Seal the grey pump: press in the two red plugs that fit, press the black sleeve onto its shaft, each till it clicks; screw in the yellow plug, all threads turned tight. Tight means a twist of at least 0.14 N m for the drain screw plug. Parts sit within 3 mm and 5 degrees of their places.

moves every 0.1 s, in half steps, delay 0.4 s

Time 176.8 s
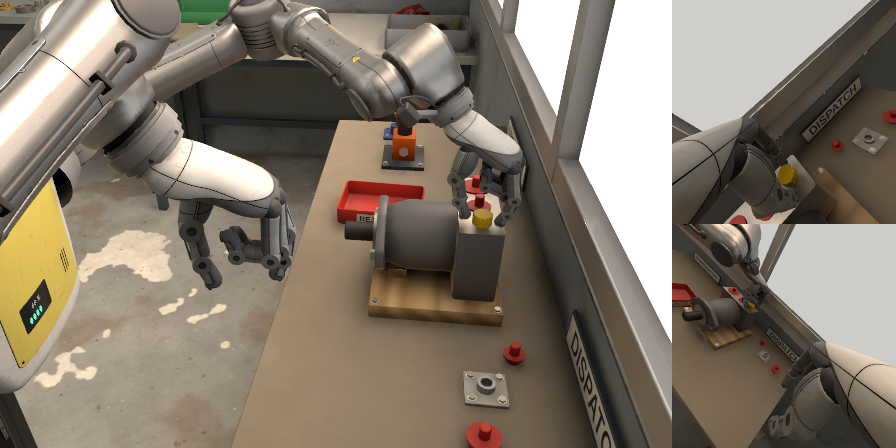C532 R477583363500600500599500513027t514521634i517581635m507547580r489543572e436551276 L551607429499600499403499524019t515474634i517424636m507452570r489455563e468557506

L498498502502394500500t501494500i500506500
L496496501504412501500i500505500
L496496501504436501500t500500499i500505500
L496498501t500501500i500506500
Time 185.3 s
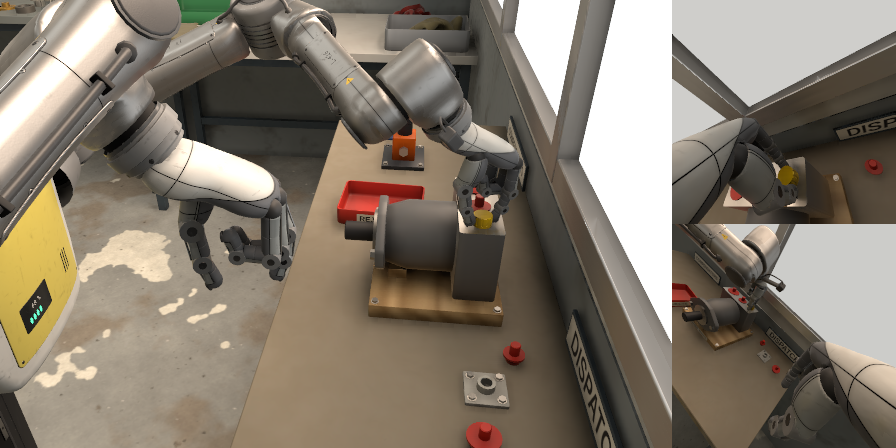C532 R477583363500600500599500513027t514521634i517581635m507547580r489543572e435551276 L551608428500600501402500480011t515469634i516431636m507452575r489457566e471553495

L497498504498604500500t501485496m500500497r500499498
L497498504498602500500t501487497i503516495
L497498504498582502500t500494499i501508498m500499500r500499500
L498498502497558504500t500501500i499500500m500500502r500501501
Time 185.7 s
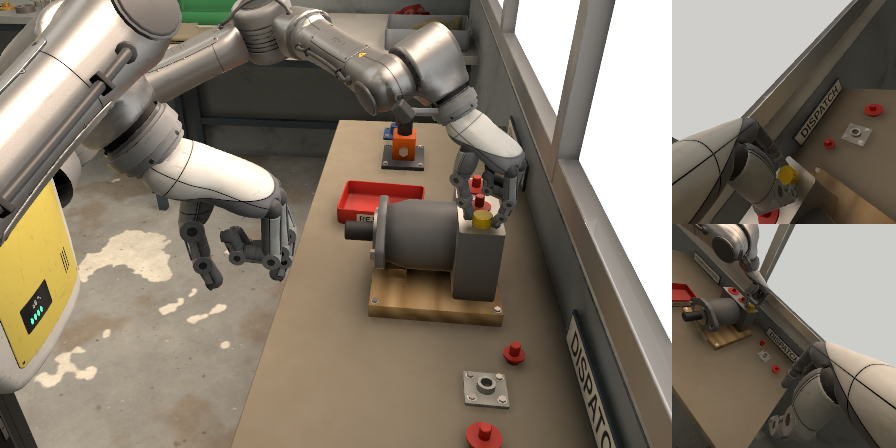C532 R477583363500600500599500513027t514521634i517581635m507547580r489543572e435551276 L551608428500600501419499558011t515469634i516431636m507452571r489456562e469560507

L497498504500522502500
L497498504500488502500t500501500i500499500
L497498504500450500500t500501500
L497498504500422500500t500502500i500499500e473466550
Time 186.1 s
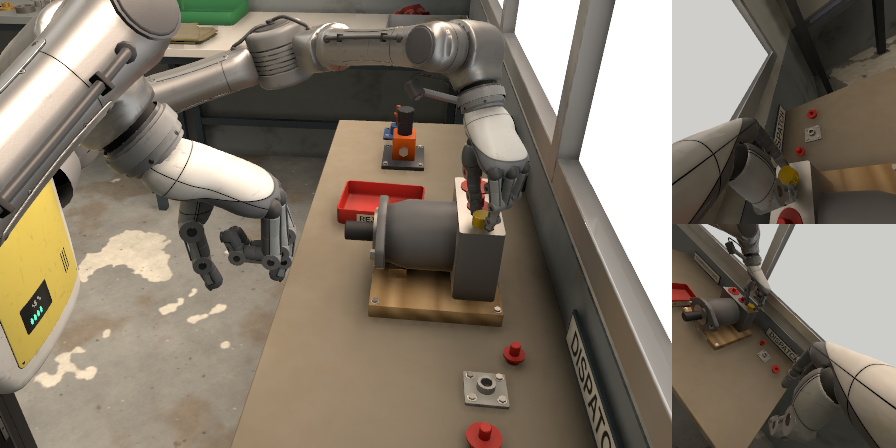C532 R477583363500600500599500513027t514521634i517581635m507547580r489543572e435551276 L551608428501600500474500597012t515469634i517431636m507452568r489455561e474570501

L498498502500404500500t499505500i500495499m500500502r500500502
L496498501498396500500t499504500i500494499m500501505r500501505
L496498499498392500500t500502500i500496499m500501505r500501506
L498498500500388498500i500499500m499500506r500501506
